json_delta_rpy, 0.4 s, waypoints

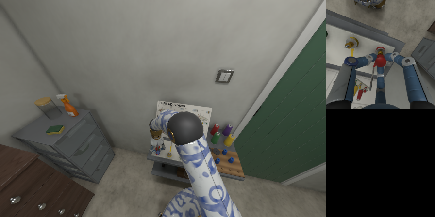R 392 335 73, -1 0 -100, 9 100 0, 22, tips 0 -18 146, 16 10 146, -17 10 146. Base. Camera 21 177 784, 73 23 -65, 30 -95 0

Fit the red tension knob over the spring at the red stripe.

{"arm": {"position": {"x": -0.2, "y": 0.3, "z": -6.4}, "grip": 0.05, "thumb": {"thumb_x": 0.0, "thumb_y": 13.4, "thumb_z": -6.8}, "index": {"index_x": -18.6, "index_y": -8.6, "index_z": -10.0}, "middle": {"middle_x": 19.3, "middle_y": -10.8, "middle_z": -11.7}}, "base": {"forward": 0.0, "left": 0.1, "turn_left": 0.0}}
